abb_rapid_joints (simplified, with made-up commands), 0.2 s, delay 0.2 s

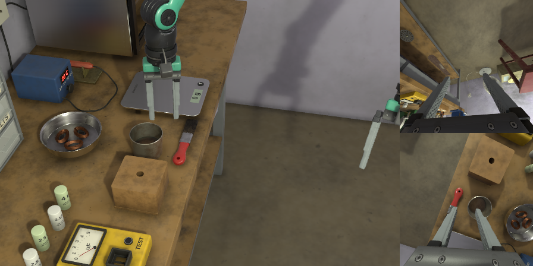R joints 19 37 8 9 -40 121, 365 -298 959, 13 6 -99, 56 -83 2, 44. L joints 0 -6 77 0 -42 0, 330 199 984, 48 0 -88, 0 100 0, 80. Torso joints 614. Base. Camera 1117 214 1711, -65 -36 -67, -48 88 0
T_ROB_R: MoveAbsJ [18.7,37.3,8.0,8.9,-39.9,120.5], v10, fine, tool0;
T_ROB_R: g_MoveTo 44.0;
T_ROB_L: MoveAbsJ [0.0,-6.0,77.1,0.1,-42.4,-0.1], v10, fine, tool0;
T_ROB_L: g_MoveTo 80.0;
Set_torso [614.3];
Set_base [0.0,0.0,0.0];

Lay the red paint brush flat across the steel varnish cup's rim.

T_ROB_R: MoveAbsJ [21.8,20.5,33.7,20.7,-42.1,117.4], v600, fine, tool0;
T_ROB_L: MoveAbsJ [0.0,-6.1,77.1,0.1,-42.3,-0.1], v10, fine, tool0;
Set_base [0.1,0.1,0.0];
